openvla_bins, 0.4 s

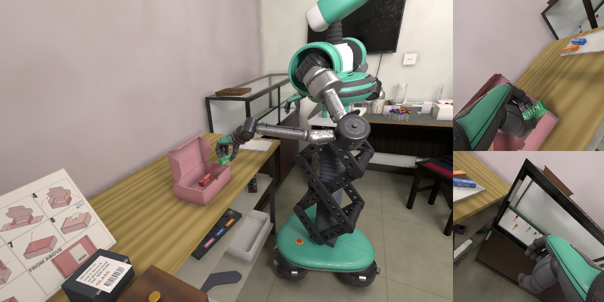R 452 -267 1561, 2 89 46, -85 -23 48, 40, tips 15 19 124, 21 74 125, 4 74 125, -13 74 122, -27 77 109. L 10 24 991, -10 83 55, 63 48 -61, 19, tips 15 -30 124, 21 -64 125, 4 -63 125, -13 -62 122, -27 -60 110. Base. Camera 563, -10 -90 -41

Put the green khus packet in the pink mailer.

128 128 128 128 128 128 106 128 128 128 128 128 128 128 128 128 128 128 128 128 128 128 63 158 90 138 72 109 11 128 128 128 128 128 128 128 128 128 128 128 128 128 128 128 128 128 128
